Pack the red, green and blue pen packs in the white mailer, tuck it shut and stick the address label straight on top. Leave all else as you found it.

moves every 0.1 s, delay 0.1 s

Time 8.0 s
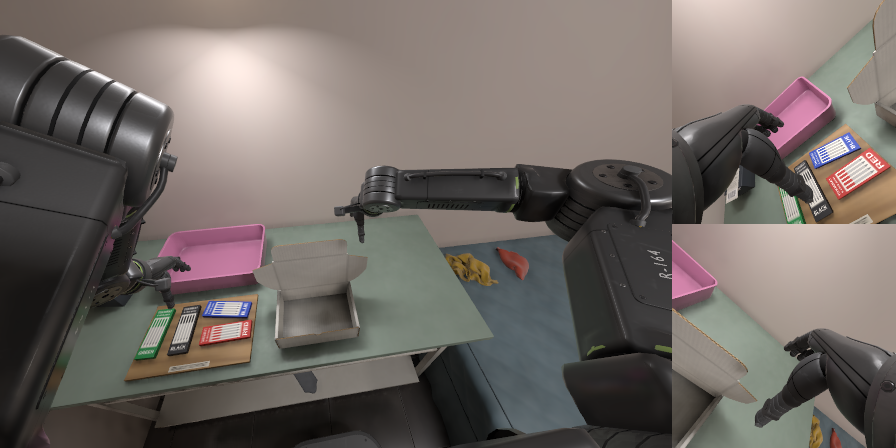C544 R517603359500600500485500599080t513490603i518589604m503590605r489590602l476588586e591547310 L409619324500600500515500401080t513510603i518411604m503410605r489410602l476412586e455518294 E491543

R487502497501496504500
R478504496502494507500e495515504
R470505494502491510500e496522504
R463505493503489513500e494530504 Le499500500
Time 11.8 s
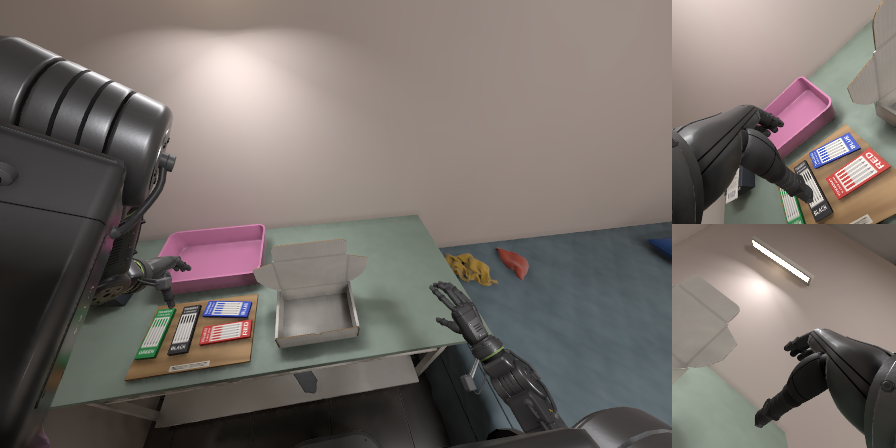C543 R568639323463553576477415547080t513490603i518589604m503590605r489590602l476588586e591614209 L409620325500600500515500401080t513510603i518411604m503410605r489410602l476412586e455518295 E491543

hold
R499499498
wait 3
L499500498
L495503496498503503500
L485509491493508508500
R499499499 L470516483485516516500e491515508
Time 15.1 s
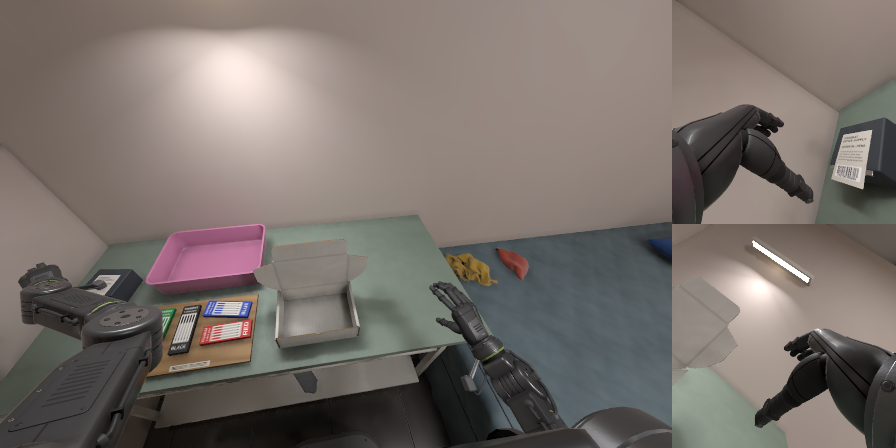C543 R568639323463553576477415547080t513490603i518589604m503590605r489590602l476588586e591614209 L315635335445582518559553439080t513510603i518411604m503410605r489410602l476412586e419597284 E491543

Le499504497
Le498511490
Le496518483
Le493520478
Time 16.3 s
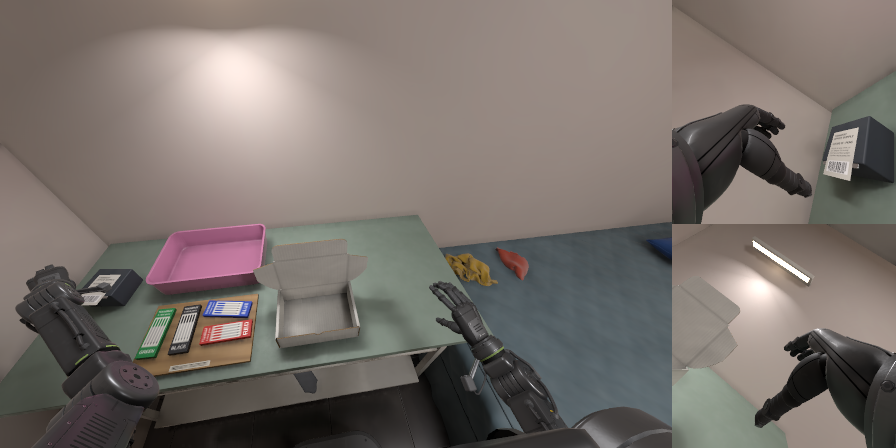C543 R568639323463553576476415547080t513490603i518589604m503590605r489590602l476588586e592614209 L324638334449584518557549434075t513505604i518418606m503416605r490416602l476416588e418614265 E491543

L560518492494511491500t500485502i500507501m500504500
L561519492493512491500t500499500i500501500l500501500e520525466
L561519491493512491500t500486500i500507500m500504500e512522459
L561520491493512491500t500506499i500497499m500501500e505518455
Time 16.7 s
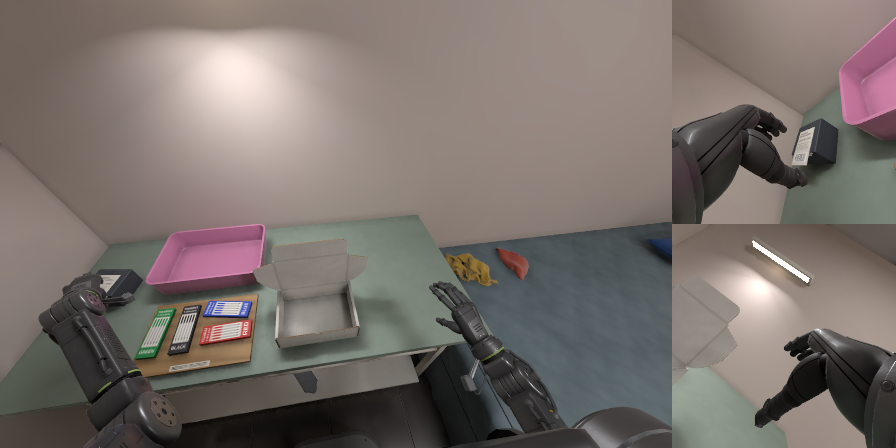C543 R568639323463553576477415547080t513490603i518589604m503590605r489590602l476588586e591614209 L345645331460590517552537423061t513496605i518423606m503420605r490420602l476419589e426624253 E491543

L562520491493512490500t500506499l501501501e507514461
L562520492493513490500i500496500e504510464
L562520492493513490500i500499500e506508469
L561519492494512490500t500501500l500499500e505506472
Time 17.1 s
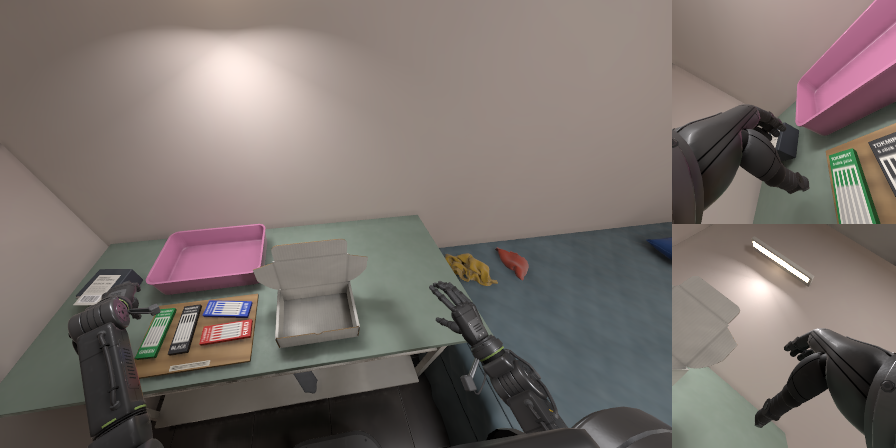C543 R568639323463553576477415547080t513490603i518589604m503590605r489590602l476588586e591614210 L367652329473595514543525414068t513501604i518420605m503420605r490420602l477420590e428628241 E491543

L561520492494512490500e503505474
L561520492493512490500e505504478
L561520492493512490500e505503481
L561519493493512490500e502501483
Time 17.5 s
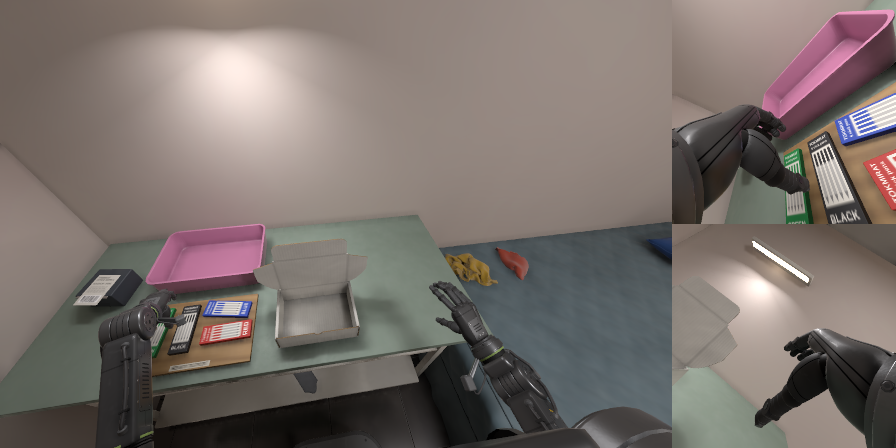C543 R568639323463553576477415547080t513490603i518589604m503590605r489590602l476588586e591614210 L389659326485598509533514407068t513501605i518420605m503420605r490420602l477420590e431630232 E491543

L561519493493512490500e503501485
L558520493494512491500
L551524494494510492500e506502492
L539527495496508494500e499500494
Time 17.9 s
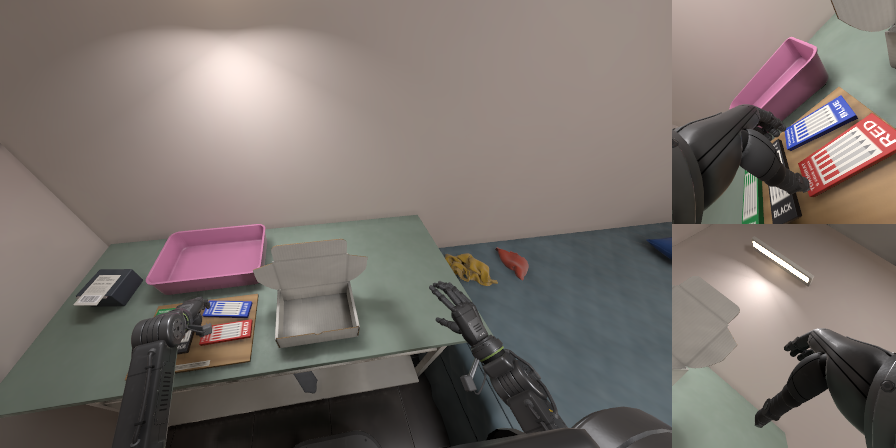C543 R568639323463553576477415547080t513490603i518589604m503590605r489590602l476588586e591614210 L410667324496600502521503402068t513501605i518420605m503420605r490420602l477420590e432630228 E491543

L523530497497505496500e496499496
L509527498
L501517499
hold
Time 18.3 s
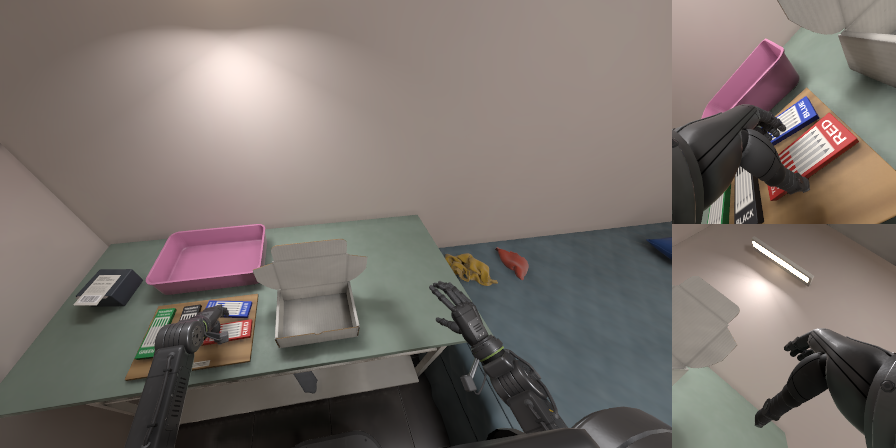C543 R568639323463553576477415547080t513490603i518589604m503590605r489590602l476588586e591614210 L416676323500600500516500401068t513501605i518420605m503420605r490420602l477420590e432630227 E491543

hold
hold
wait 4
L500503500t500496500i500504500m500504500r500504500l500503501
L500508500t500494500i500503500m500502500r500505500
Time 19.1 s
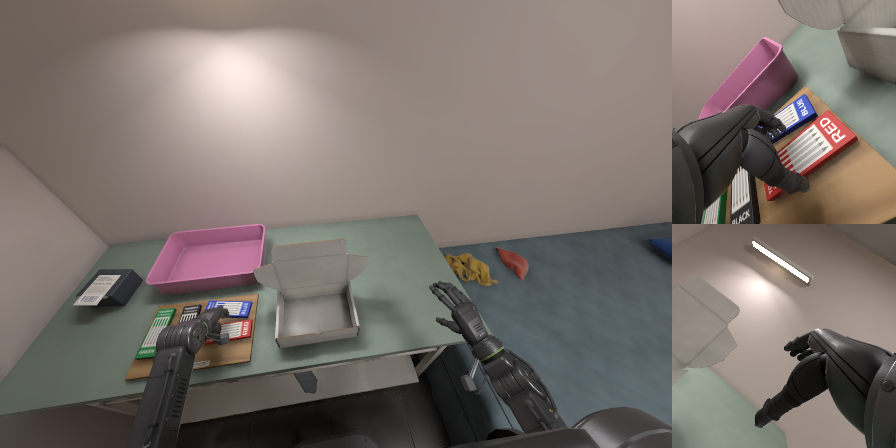C543 R568639323463553576477415547080t513490603i518589604m503590605r489590602l476588586e591614210 L416677323500600500516500401067t513501605i518421605m503421605r490421602l477421590e432630227 E491543

L500513500t501479500i500511501m500506500
L500514500t500499500i500501500m500501500
L500513500t500503500i500500499m500501500
L500511500i500497499
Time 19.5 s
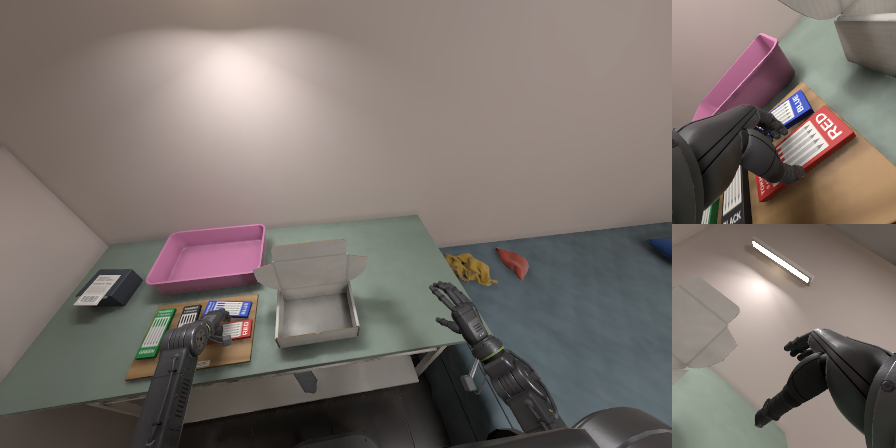C543 R568639323463553576477415547080t513490603i518589604m503590605r489590602l476588586e591614210 L416682323500600500516500401055t513493605i518426605m503425605r490424602l478425592e432630227 E491543

L500508499i500499500
hold
hold
hold
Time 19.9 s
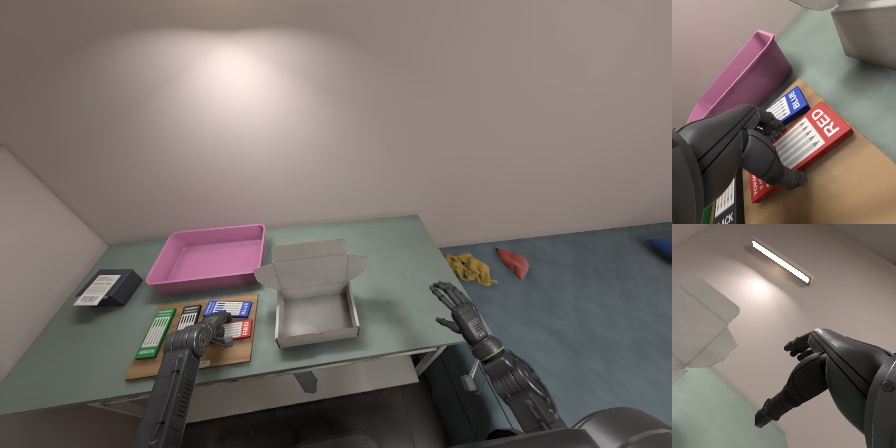C543 R568639323463553576477415547080t513490603i518589604m503590605r489590602l476588586e591614210 L416684323500600500516500401058t513496605i518425605m503425605r490424602l478425592e432630228 E491543

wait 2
Lt500497500i500504500m500505500r500505500l499504500
Ll499504500
Lt500497500i500504500m500505500r500505500l499502500
Lt500497500i500505500m500505500r500505500l499499499
Lt500501500m500501500r500505500l499498498
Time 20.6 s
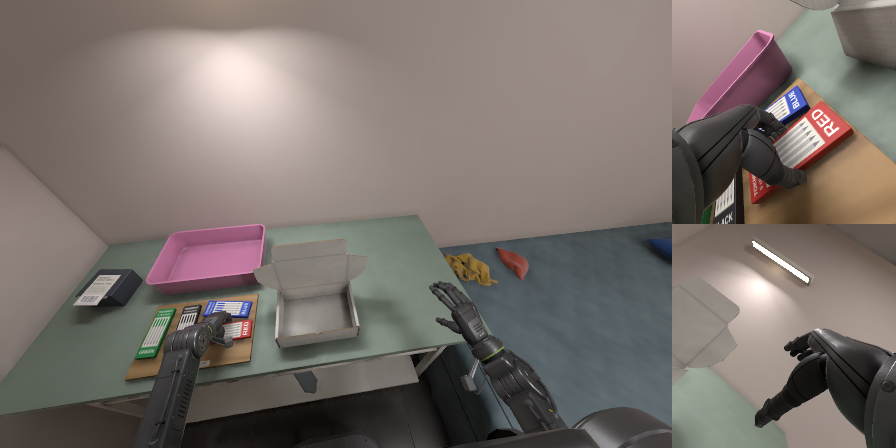C543 R568639323463553576477415547080t513490603i518589604m503590605r489590602l476588586e591614210 L416684323500600500516500401052t513494605i518429605m503429605r490430602l478432593e432630228 E491543

Li500499500r499500500
Lt500494500i500501500m500501500r500500499l500502498
Lt500488500i500504500m500503500r500501500
Lt500485499i500507499m500504499
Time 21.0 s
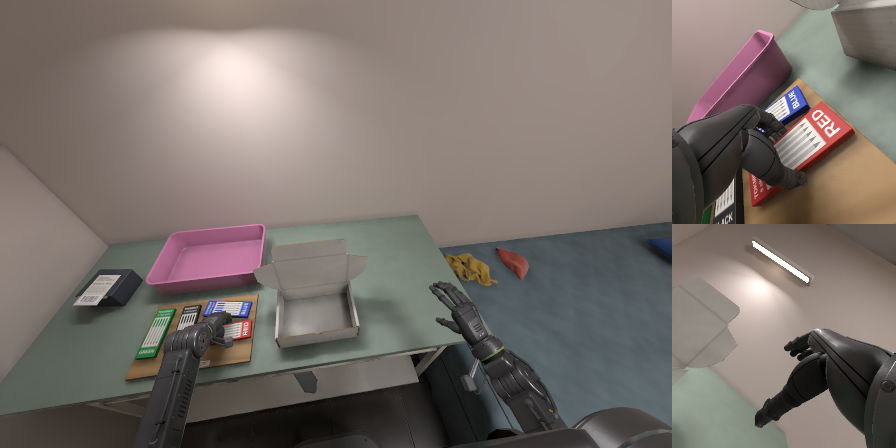C543 R568639323463553576477415547080t513490603i518589604m503590605r489590602l476588586e591614210 L416684323500600500516500401051t513494605i518430605m503430605r489431602l477432592e432630228 E491543

Lt500487499
Lt500487499i500508499m500505499r500503500l500502500
hold
Lt500487499
hold
L500492500
L500478500
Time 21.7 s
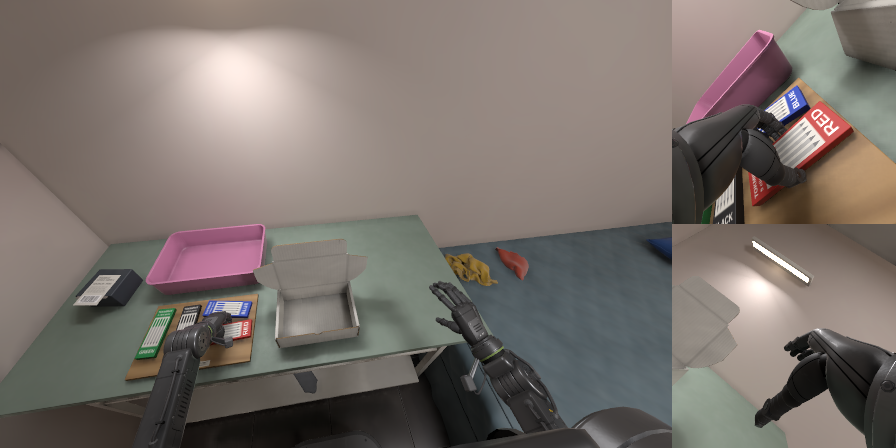C543 R568639323463553576477415547080t513490603i518589604m503590605r489590602l476588586e591614210 L416684323500600500516500401049t513493605i518431605m503431605r489431602l477435591e432630228 E491543

L506464500
L517455501
L532454504e506501502
L546459506e505501506
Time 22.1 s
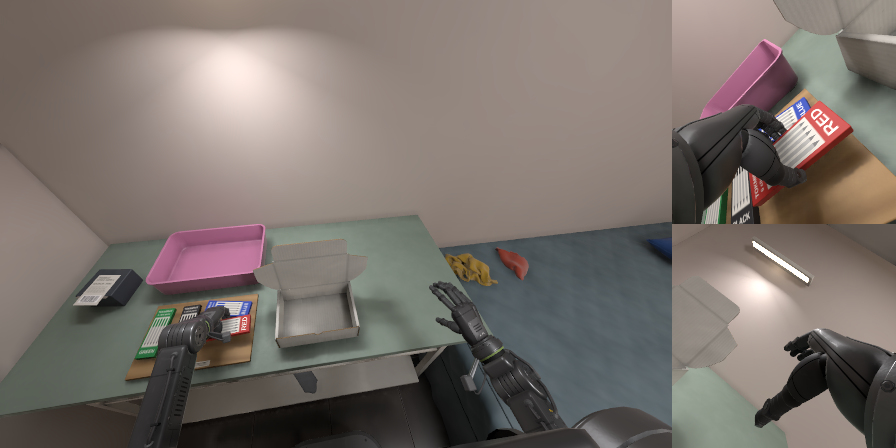C543 R568639323463553576477415547080t513490603i518589604m503590605r489590602l476588586e591614210 L420671324499600500516500401049t514493605i518431605m503431605r489432602l477435591e433631227 E491543

L558469508e503501510
L564479510500501499500e504501514
L567489512e502500519
L568496513e501498525
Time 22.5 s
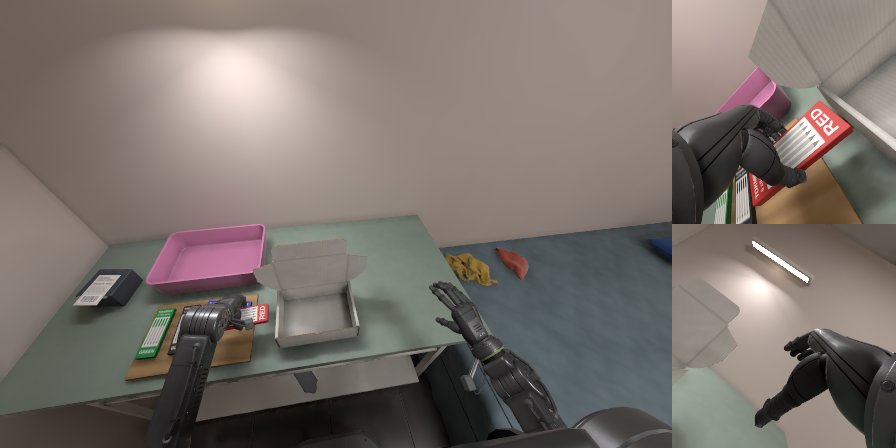C543 R568639323463553576477415547080t513490603i518589604m503590605r489590602l476588586e591614210 L439661327499600500516500401049t514493605i518431605m503431605r489432602l477435591e435631232 E491543

L568501513e505498528
L567502513e510498530
L567503513e522499530
L567503514
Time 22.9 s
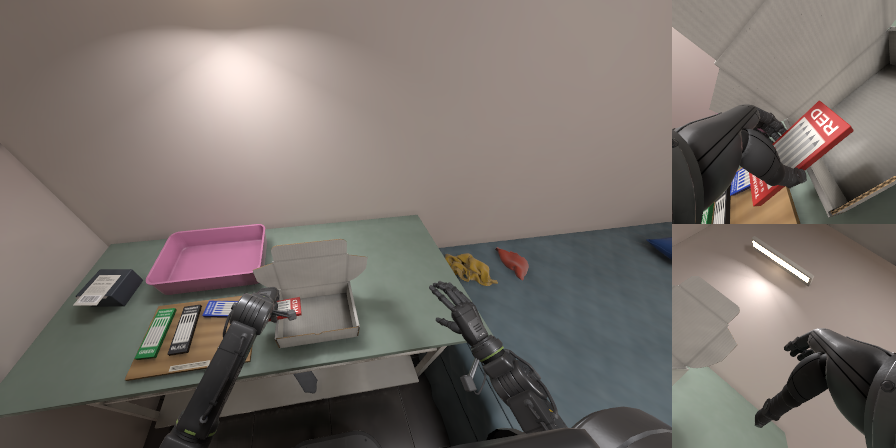C543 R568639323463553576477415547080t513490603i518589604m503590605r489590602l476588586e591614209 L463661332499600500516500401049t514493605i518431605m503431605r489432602l477435591e438630242 E491543

L561503513501501499500
L551502511
L535502507
L518501503500501500500
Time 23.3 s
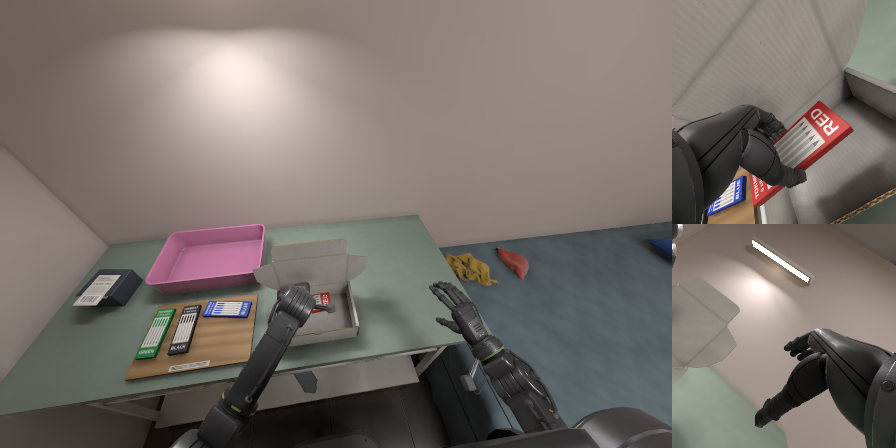C543 R568639323463553576477415547080t513490603i518589604m503590605r489590602l476588586e591614209 L484663336500600500515500401049t514493605i518431605m503431605r489432602l477435591e450630249 E491543

L505500500
Lt499486499
hold
hold
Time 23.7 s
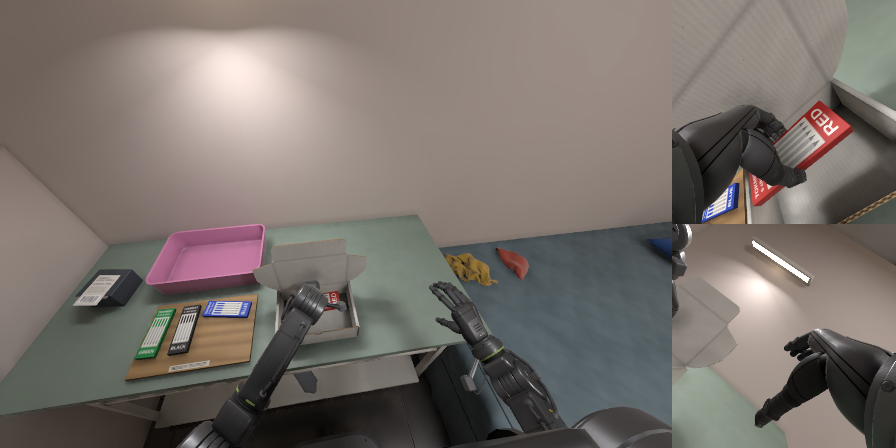C543 R568639323463553576477415547080t513490603i518589604m503590605r489590602l476588586e591614209 L487663337499600500515500401049t513493605i518431605m503431605r489432602l477435591e451629249 E491543

L499511500500501499500
L498523501500503499500
L498536501
L499541500e494499502
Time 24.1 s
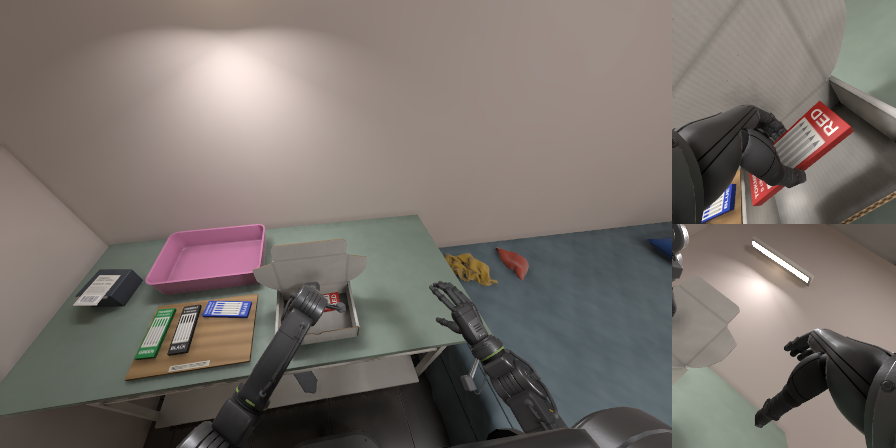C543 R568639323463553576477415547080t513490603i518589604m503590605r489590602l476588586e591614209 L486668338500600500513500401049t513493605i518431605m503431605r489432602l477435591e451629249 E491543

L499541499e492498506
L499536499501500500500e493498506
L498528499
L499520498
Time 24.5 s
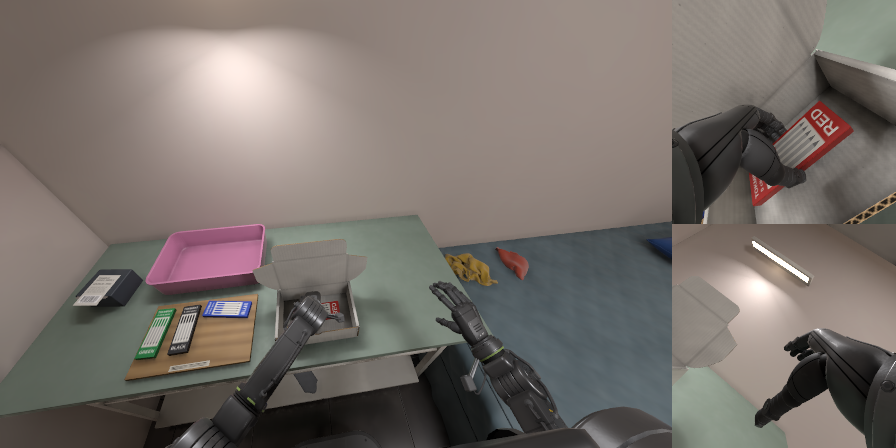C543 R568639323463553576477415547080t513490603i518589604m503590605r489590602l476588586e591614209 L486682338500600500512500401049t513493605i518431605m503431605r489432602l477435591e449629251 E491543

L499511498
hold
hold
hold
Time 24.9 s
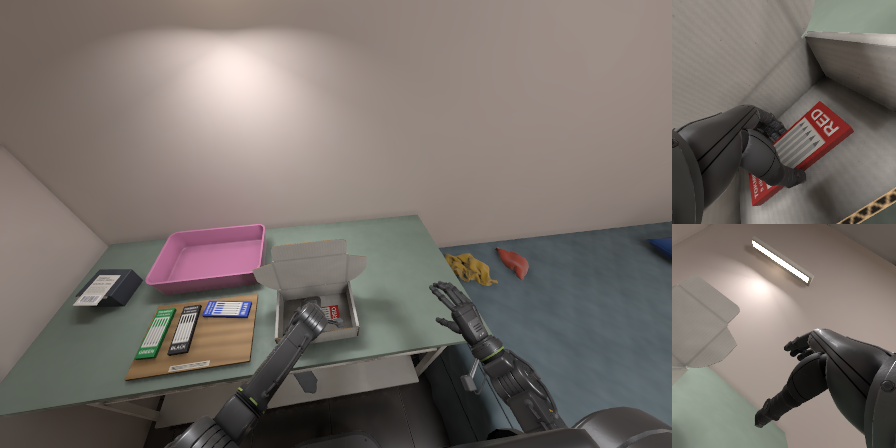C543 R568639323463553576477415547080t513490603i518589604m503590605r489590602l476588586e591614209 L486686338500600500512500401049t513493605i518431605m503431605r489432602l477435591e449629251 E491543

Lt499490499i500505500m500503500
L499498500t500497500i500502500m500501500r500501500
Lt500501500i500499500m500499500r500499500l500499500
L499495499t500501500i500499500r500498500l500498500
L500484498t500501500i500498500m500498500r500497500l500497500
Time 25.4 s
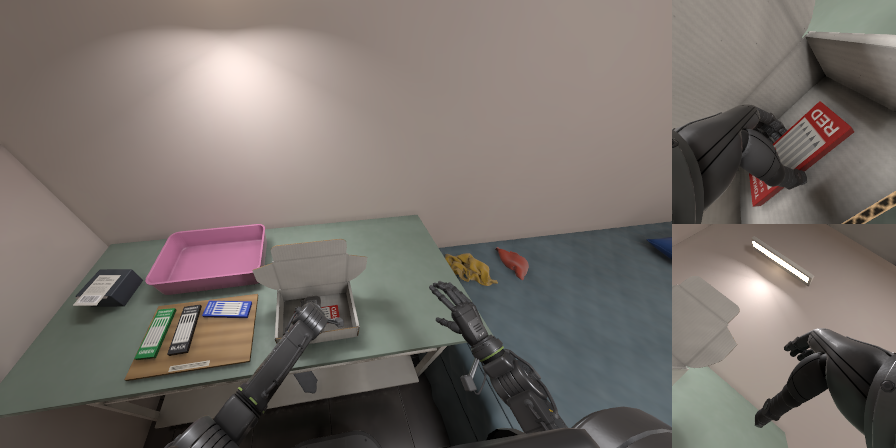C543 R568639323463553576477415547080t513490603i518589604m503590605r489590602l476588586e591614209 L486686338500600500512500401052t513495605i518430605m503430605r489430602l477434591e449629251 E491543

L500470497t500502500i500497500m500497500r500497500l500497500
L500454497t500505500i500493500m500493500r500493500l500493500
L498445496500499500500t500506500i500491500m500491500r500491500l500488498
L487445494500495500500l500489498
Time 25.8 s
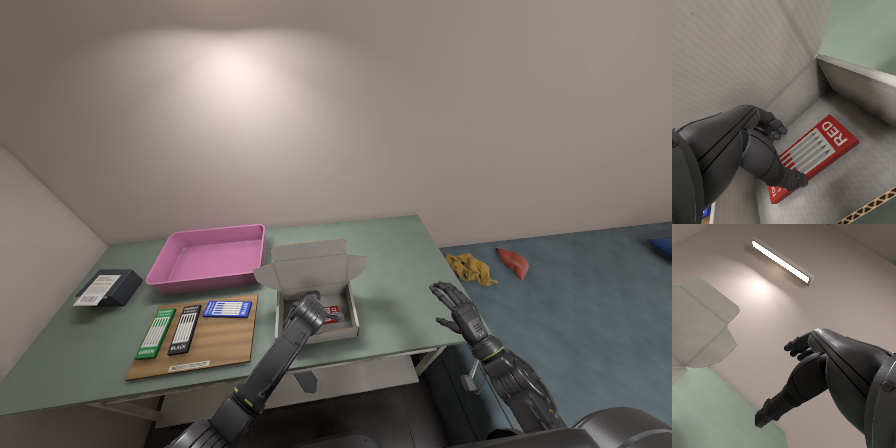C543 R568639323463553576477415547080t513490603i518589604m503590605r489590602l476588586e591614210 L486672337500600501512501401063t513499605i518423605m503423605r489423602l477426591e448629250 E491543

L473452492499490500500i500497500e488501497
L457470490499484500500
L447485490500480501500e492504483
L440497489500478501500e504506475
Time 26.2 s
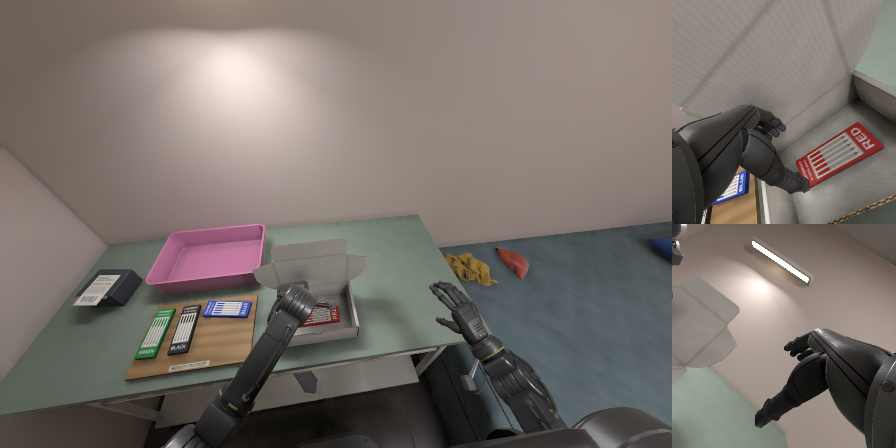C543 R568639323463553576477415547080t513490603i518589604m503590605r489590602l476588586e591614209 L474659334500600500528500404069t513502605i518420605m503420605r489420602l477419589e444630247 E491543

L439501489500477501500e512506474
L438503489499477501500e512504478
L438504490500477501500e509503484
L436504491500477501500e504502490
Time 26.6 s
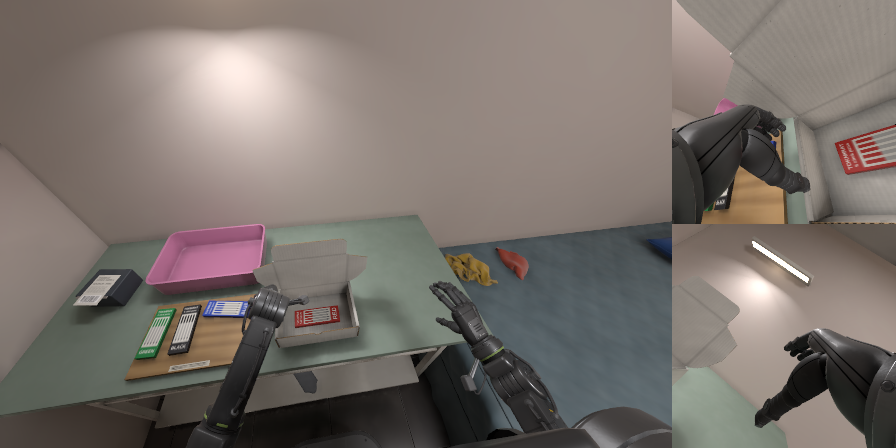C543 R568639323463553576477415547080t513490603i518589604m503590605r489590602l476588586e591614210 L453660331500600500553500415069t513502605i518420605m503420605r489420602l477419589e447632239 E491543

L435506492500477501500e500501495
L433505493500477501500e496500500
L433506493500477501500e494499503
L433506493500477501500e491498507
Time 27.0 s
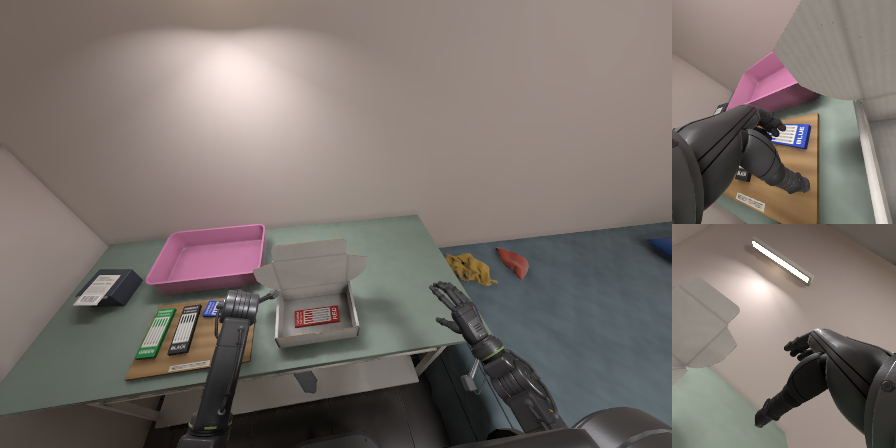C543 R568639323463553576477415547080t513490603i518589604m503590605r489590602l476588586e591614210 L431662329500600500574500433069t513502605i518420605m503420605r489420602l477419589e446632238 E491543

L433506494500477501500e489497510
L433505494500477501500
L432505494500477501500
L433505494500478500500
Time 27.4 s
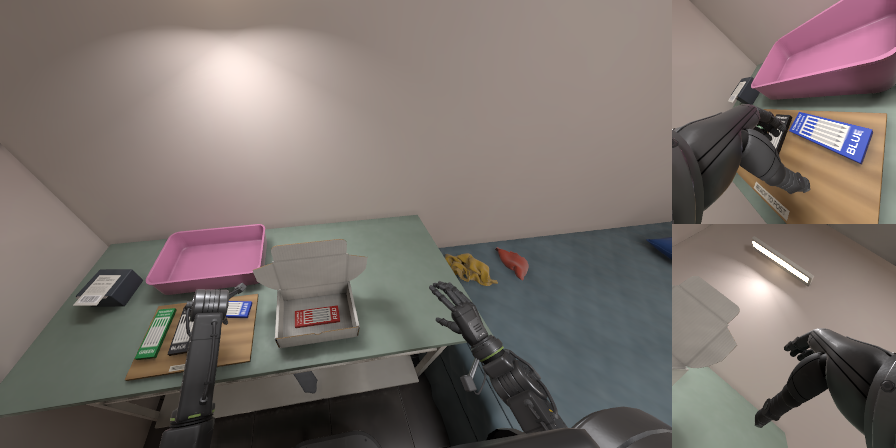C543 R568639323463553576477415547080t513490603i518589604m503590605r489590602l476588586e591614210 L407664327500600500589500455069t513502605i518420605m503420605r489420602l477419589e442631242 E491543

L433506494500478500500
L433505494500477501500
L433505494500477501500
L433505494500477501500
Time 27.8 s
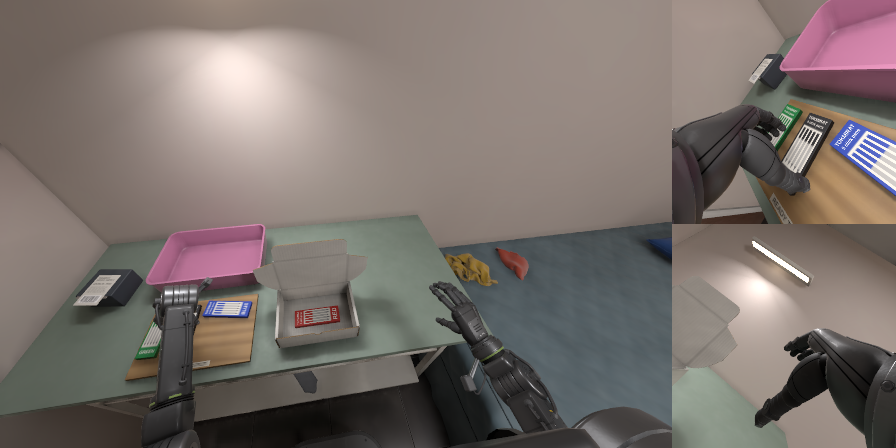C543 R568639323463553576477415547080t513490603i518589604m503590605r489590602l476588586e591614209 L384666325500600500598500481069t513502605i518420605m503420605r489420602l477419589e435628249 E491543

L434506494500478501500
L441511494500480501500
L451517494500483501500
L469523496500489501500
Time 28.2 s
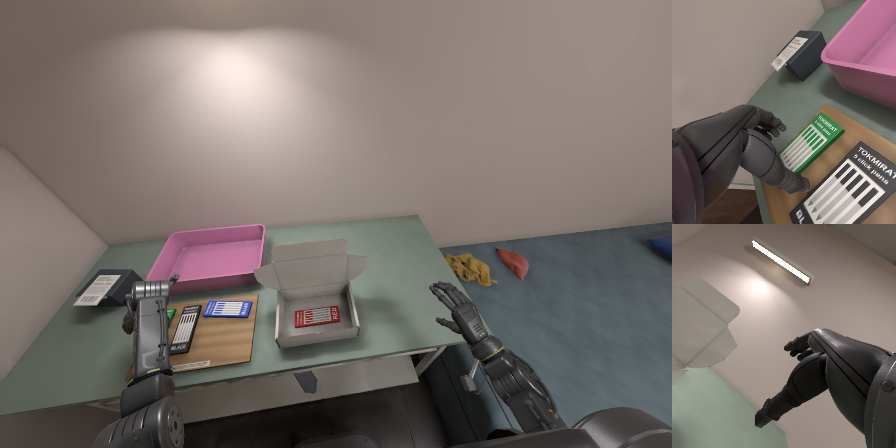C543 R568639323463553576477415547080t513490603i518589604m503590605r489590602l476588586e591614209 L364670323500600500600500505069t513502605i518420605m503420605r489420602l477419589e426621259 E491543

L486525497
L496518498
L500509499
hold
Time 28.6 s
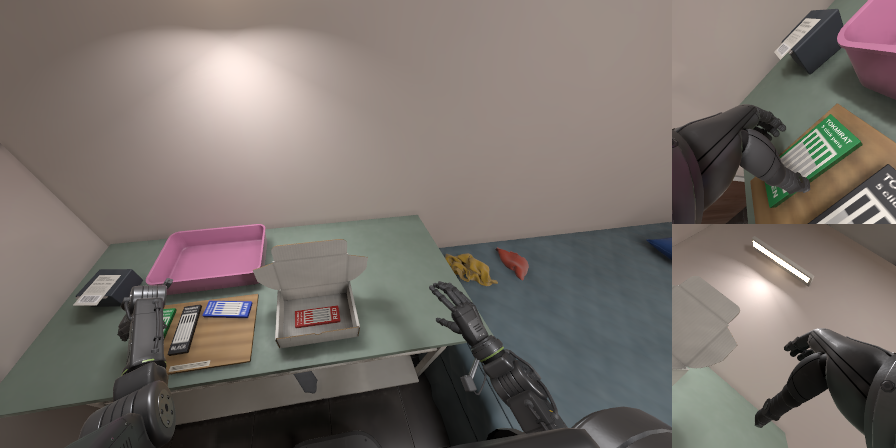C543 R568639323463553576477415547080t513490603i518589604m503590605r489590602l476588586e591614209 L360677323500600499600500510069t513502605i518420605m503420605r489420602l477419589e423619261 E491543

hold
hold
L503504498500499500500t500496500i500505500m500505500r500504500l500504502
L505509497500498500500
L505513497t499496500r500504500
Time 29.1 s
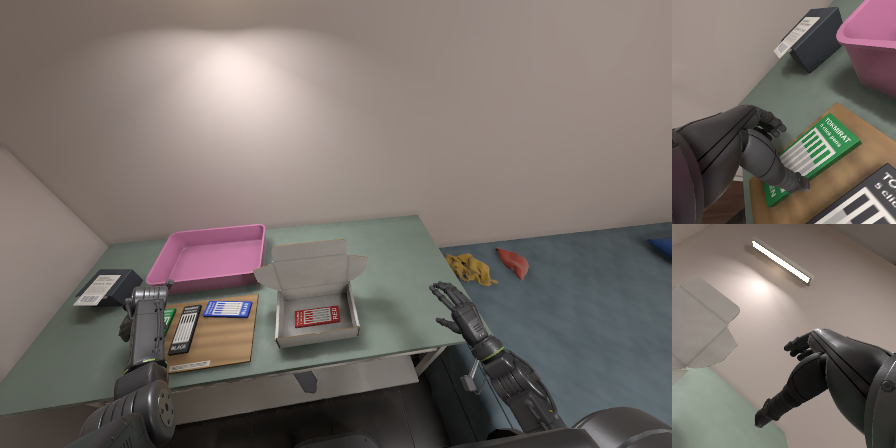C543 R568639323463553576477415547080t513490603i518589604m503590605r489590602l476588586e591614209 L361678322500600499599500511062t513499605i518424605m503424605r489423602l477422591e424619262 E491543

L502515498t499497500i500502500m500501500
L501514499t500492500i500504500m500502500
L500512499t500499500i500501500m500501500
L500507499i500499500
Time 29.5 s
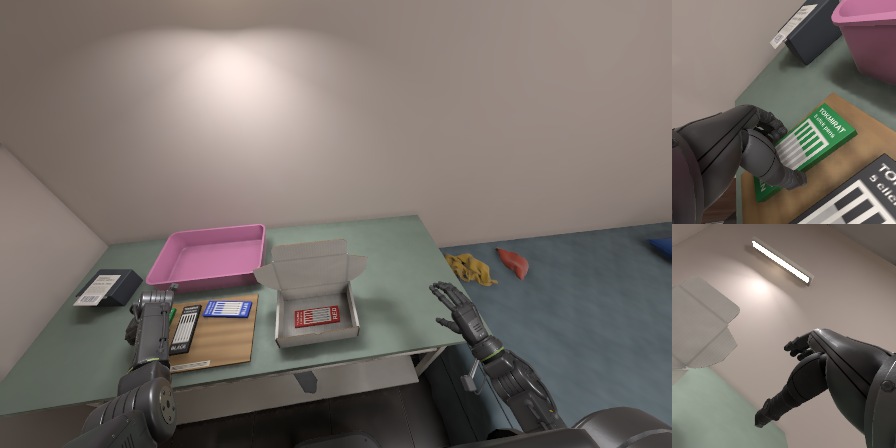C543 R568639323463553576477415547080t513490603i518589604m503590605r489590602l476588586e591614209 L361683322500600499599500512054t513493605i518427605m503426605r489424602l477423591e424618263 E491543

Lm500499500
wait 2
Lt500499500i500503500m500503500r500502500l500504501
Lt500496500i500505500m500505500r500505500l500507501
Li500505500m500505500
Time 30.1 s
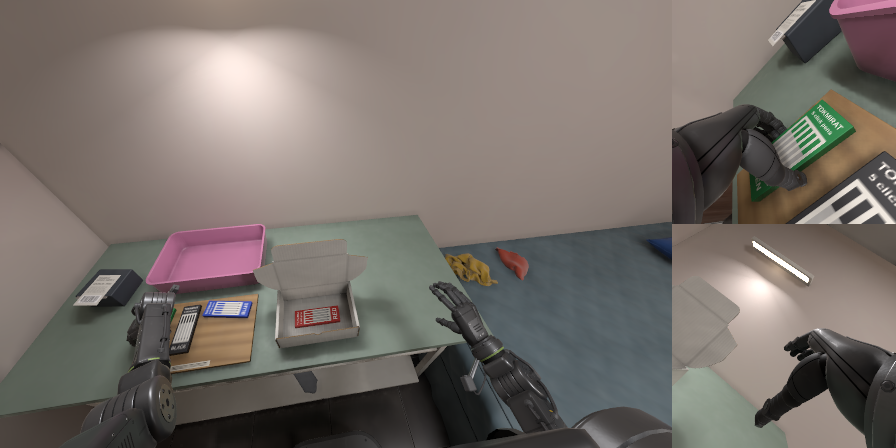C543 R568639323463553576477415547080t513490603i518589604m503590605r489590602l476588586e591614209 L361684322500600499599500512056t513495605i518427605m503426605r489426602l477426592e423618263 E491543

Lt500496500i500505500m500505500r500505500l500504500
Lt500501500i500501500m500502500r500505500l500504500
Lt500496500i500502500m500501500r500505500l500503500
Lt500489500i500504500r500501500
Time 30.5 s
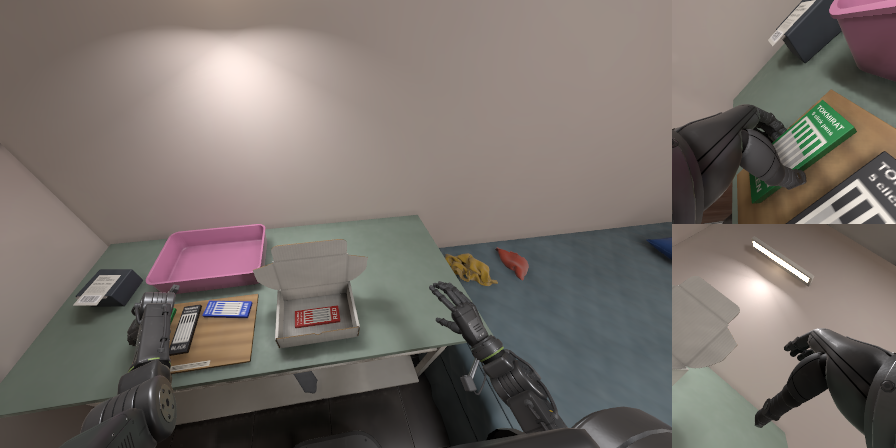C543 R568639323463553576477415547080t513490603i518589604m503590605r489590602l476588586e591614209 L361684322500600499599500512052t513495605i518430605m503430605r489431602l477432592e423618263 E491543

Lt501484499i500507500m500503500r500501500
Li500506500m500503499
Li500508499m500505499l500501500
Lt500487499
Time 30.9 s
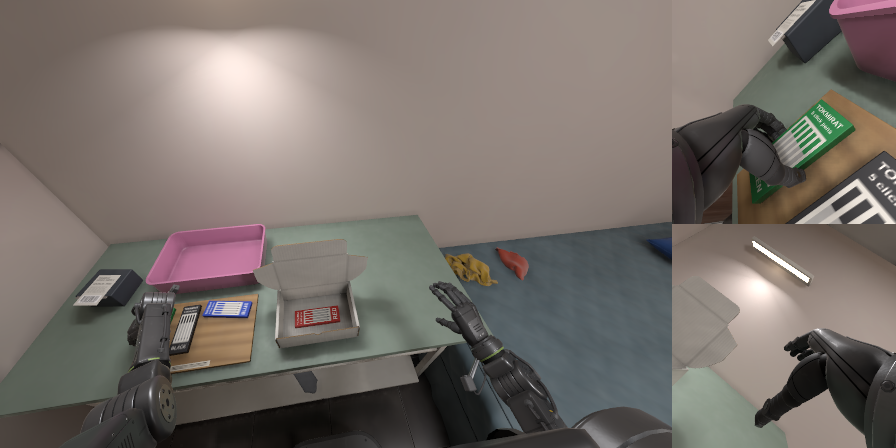C543 R568639323463553576477415547080t513490603i518589604m503590605r489590602l476588586e591614209 L361684322500600499599500512049t513492605i518430606m503430605r489430603l477433592e423618263 E491543

hold
L500497499t499487499r501502499
L500486499
L503472499
L515464500501505500500
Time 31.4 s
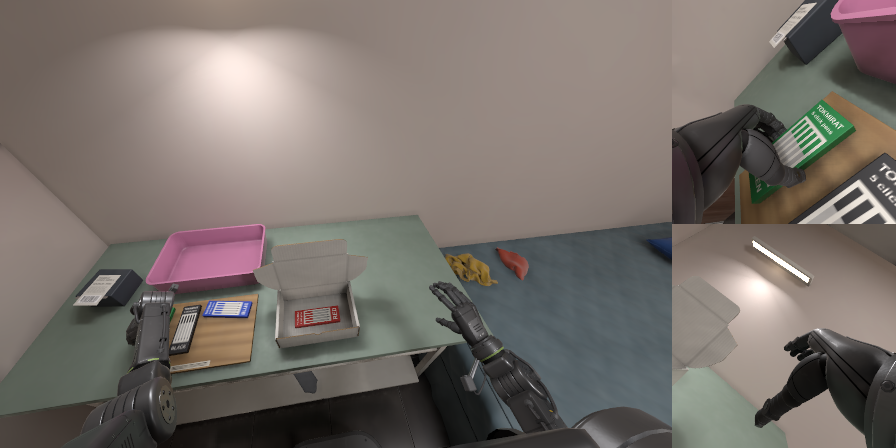C543 R568639323463553576477415547080t513490603i518589604m503590605r489590602l476588586e591614209 L361680322500600499599501511049t513492605i518431605m503430605r490430602l477434592e424619262 E491543

L530463501501511500500e515517477
L545472502500517500500e520519472
L555481503500521499500
L560488503500522499500
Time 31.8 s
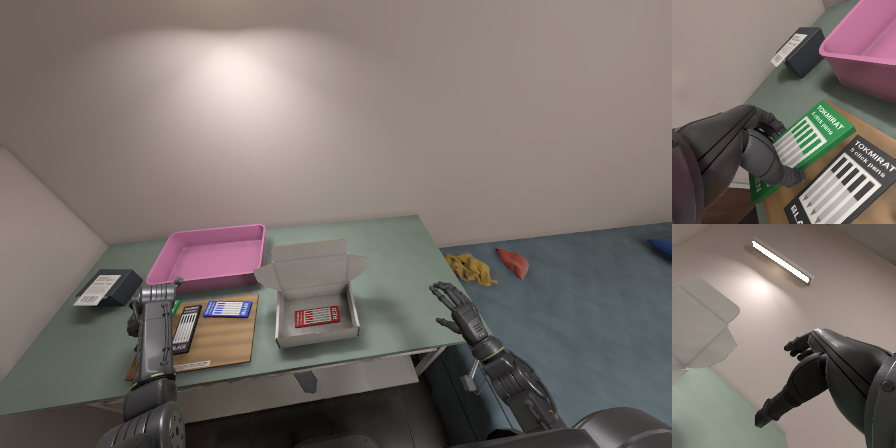C543 R568639323463553576477415547080t513490603i518589604m503590605r489590602l476588586e591614209 L374669323499600500600501494049t513492605i518431605m503430605r490430602l477434592e431626253 E491543

L562490503500523499500
L563491503500523500500
L562491503500524500500
L562490503500524500500
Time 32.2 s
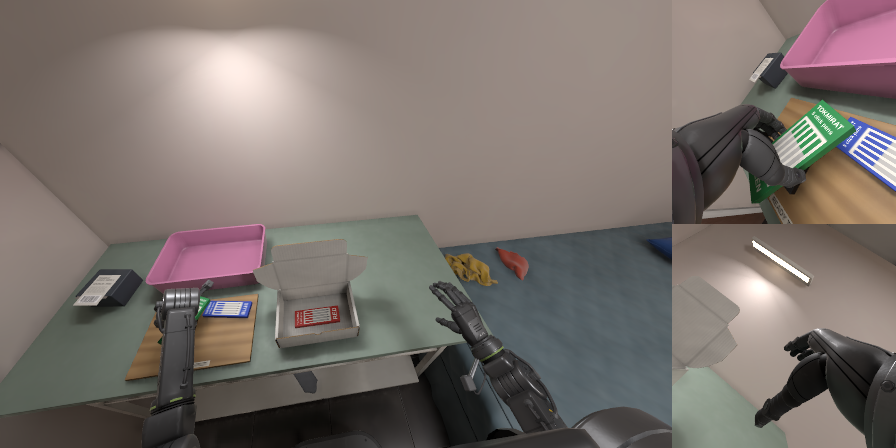C543 R568639323463553576477415547080t513490603i518589604m503590605r489590602l476588586e591614209 L396666325499600500594501467049t513492605i518431605m503430605r490430602l477434592e439630244 E491543

L562490503500524499500e514506482
L562490504500524499500e512504484
L562491504500524499500e511503487
L563492504499523499500e512502490
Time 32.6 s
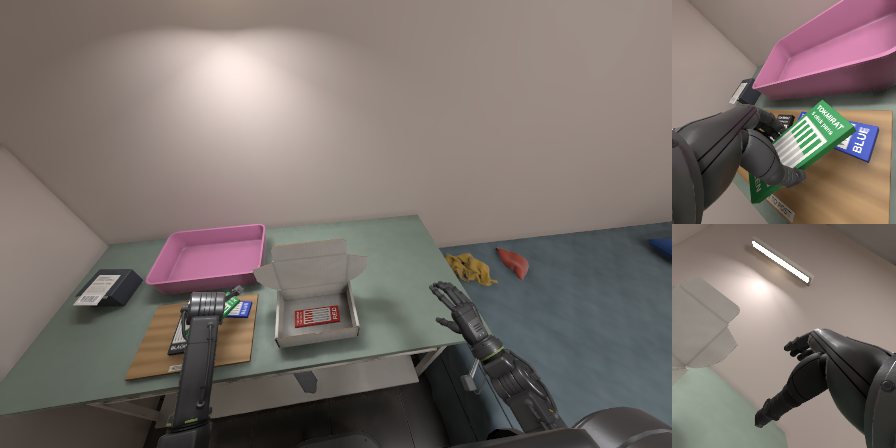C543 R568639323463553576477415547080t513490603i518589604m503590605r489590602l476588586e591614210 L417662326499600500581501442049t513492605i518431605m503430605r490430602l477434592e444632238 E491543

L564493504500523499500
L566495506500522499500
L568498507500522499500
L568500509500521499500
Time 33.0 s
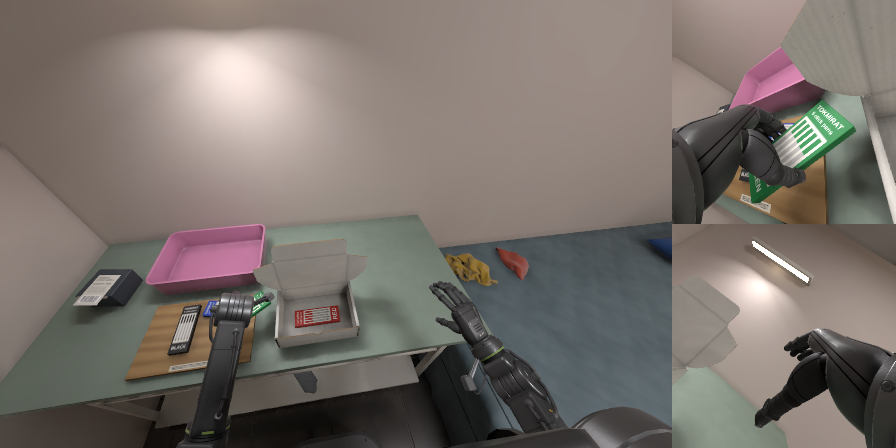C543 R568639323463553576477415547080t513490603i518589604m503590605r489590602l476588586e591614210 L440661329499600500563501422049t513492605i518431605m503430605r490430602l477434592e449632236 E491543

L568501509500520499500e508499508
L568502510500520499500e502498513
L567503510500520500500e504498515
L566504511500522499500e503497520
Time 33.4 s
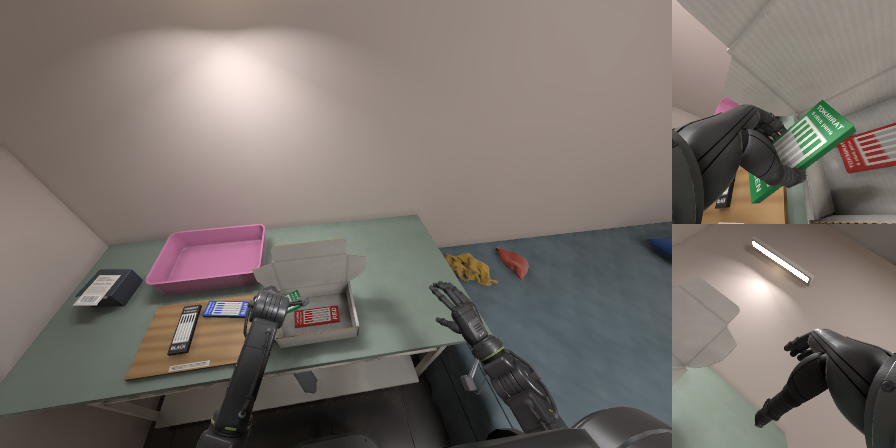C543 R568639323463553576477415547080t513490603i518589604m503590605r489590602l476588586e591614210 L464661333499600500542500409049t513492605i518431605m503430605r490430602l477434592e452631240 E491543

L563504512500522499500e501495523
L554504511500520499500e500495522
L542503509500516499500e499495520
L525502505500510499500e498497513
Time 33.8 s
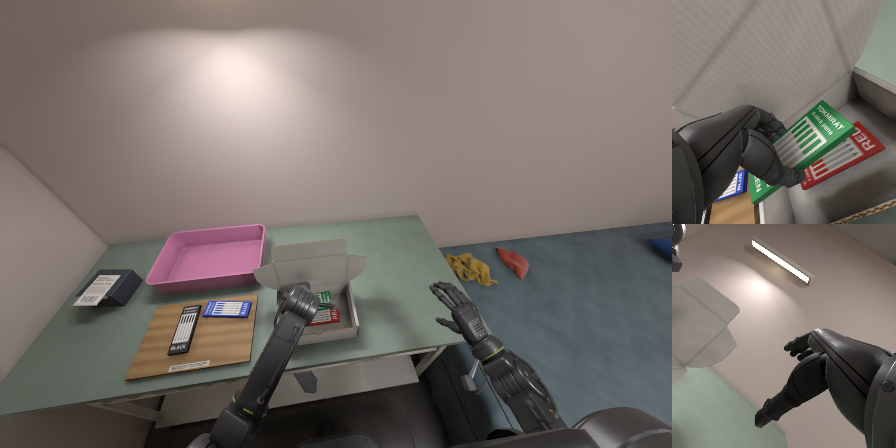C543 R568639323463553576477415547080t513490603i518589604m503590605r489590602l476588586e591614209 L484663337499600500519500402049t513492605i518431605m503430605r490430602l477434592e453630247 E491543

hold
L502500499500502499500
hold
hold
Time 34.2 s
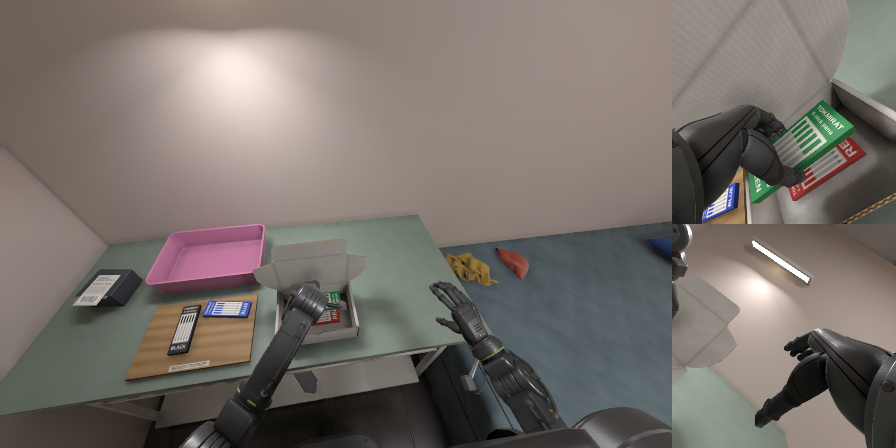C543 R568639323463553576477415547080t513490603i518589604m503590605r489590602l476588586e591614209 L487663337500600500515500401049t513492605i518431605m503430605r490430602l477434592e452629249 E491543

L498509500
L498520500
L498532500
L499537499
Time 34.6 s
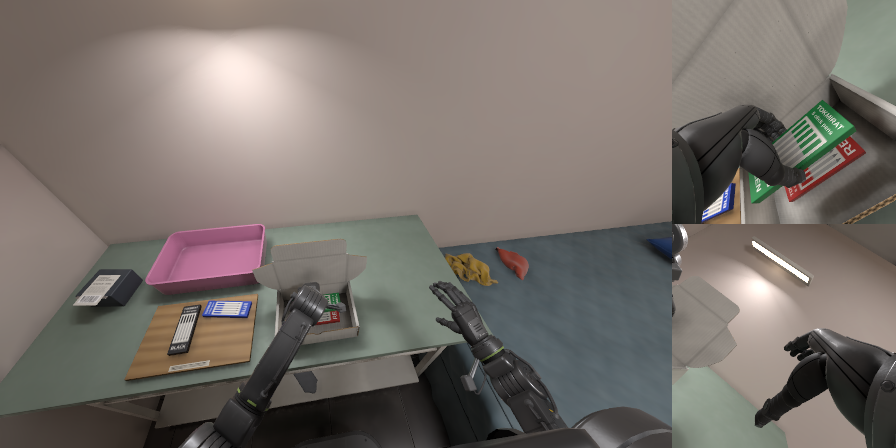C543 R568639323463553576477415547080t513490603i518589604m503590605r489590602l476588586e591614209 L486669338500600500515500401049t513492605i518431605m503430605r490430602l477434592e452629249 E491543

L499535498e495499501
L499529498e491498505
L499522498r499501500e491498505
L499516499
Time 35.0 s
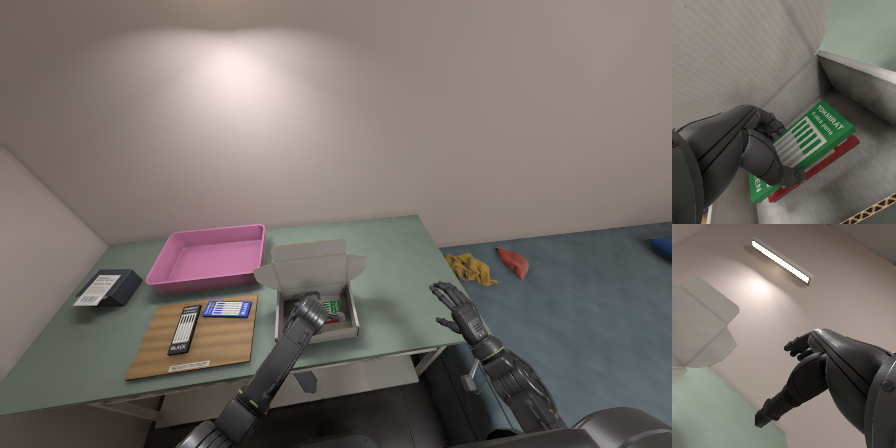C543 R568639323463553576477415547080t513490603i518589604m503590605r489590602l476588586e591614209 L486680337500600500515500401049t513492605i518431605m503430605r489430602l477434592e450629250 E491543

L499509499
hold
hold
hold
